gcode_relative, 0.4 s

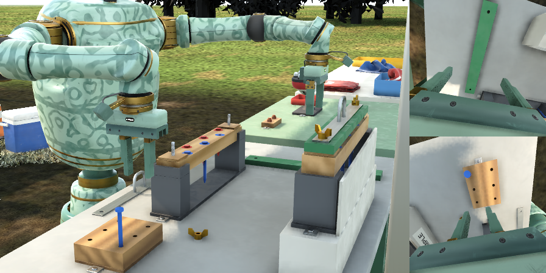R 541 -390 165, 0 2 -100, -98 -21 0, 36. L 600 291 190, 0 -1 -100, 21 -98 1, 110. Base. Camera 1234 -1134 486, -57 79 -24, 81 58 0

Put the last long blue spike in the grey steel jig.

T1 G91 G1 X19.4 Y-64.8 Z-25.7
